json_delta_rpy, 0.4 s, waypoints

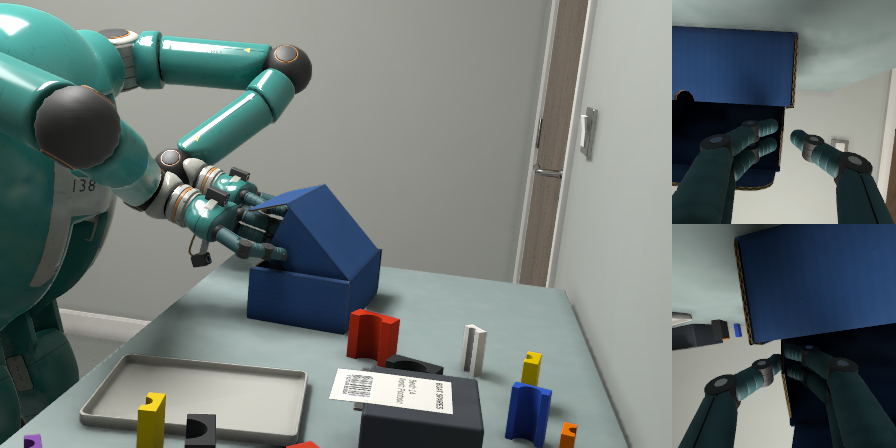R 501 -103 102, 96 -6 -27, 9 99 10, 0, tips 0 -7 142, 12 6 144, -12 8 144. L 457 102 108, 97 -1 -23, 1 100 -1, 13, tips 0 16 143, 12 -14 145, -12 -15 145. Base. Camera 851 -1198 393, -24 95 -21, 96 26 9

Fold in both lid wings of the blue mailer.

{"right": {"position": {"x": 0.7, "y": -1.4, "z": -1.5}, "rotation": {"roll": -0.2, "pitch": 0.2, "yaw": -0.3}, "thumb": {"thumb_x": 0.0, "thumb_y": 20.3, "thumb_z": -12.2}, "index": {"index_x": 0.0, "index_y": -15.3, "index_z": -7.4}, "middle": {"middle_x": 0.0, "middle_y": -18.0, "middle_z": -9.0}}, "left": {"position": {"x": -7.4, "y": 28.1, "z": 2.9}, "rotation": {"roll": -2.0, "pitch": 2.5, "yaw": 2.5}, "grip": 0.23, "thumb": {"thumb_x": 0.0, "thumb_y": 9.1, "thumb_z": 1.3}, "index": {"index_x": 0.0, "index_y": -8.6, "index_z": 1.1}, "middle": {"middle_x": 0.0, "middle_y": -8.1, "middle_z": 0.7}}, "base": {"forward": -0.1, "left": 0.1, "turn_left": 0.0}}
